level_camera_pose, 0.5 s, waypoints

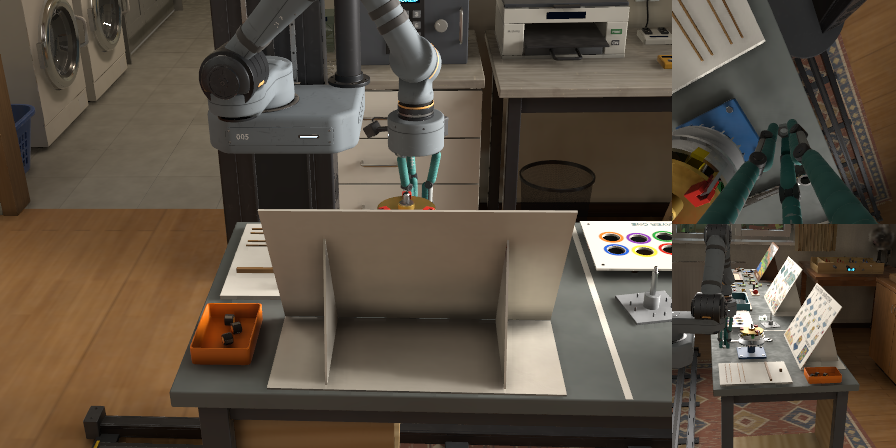R 121 754 1536, 1 100 -1, -22 1 98, 18. Base. Camera 1593, -2 45 90, 100 4 0
R530688634501600499478501598018 B500500500

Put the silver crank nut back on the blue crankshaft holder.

R529664631500600500423500564014
